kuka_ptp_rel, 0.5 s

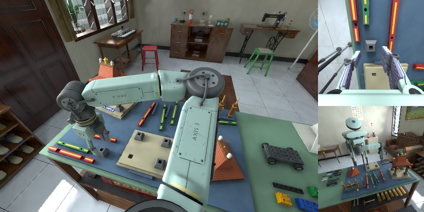R joints 30 107 -85 123 -73 85 23, 556 218 91, 0 0 -100, 94 -34 0, 54. Torso joints 610. Base. Camera 240 -4 567, 75 -4 -66, -6 -100 0

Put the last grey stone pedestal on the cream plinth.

PTP_REL {A1 -1.87, A2 -0.80, A3 -2.37, A4 -0.28, A5 -2.14, A6 -1.13, A7 0.01}
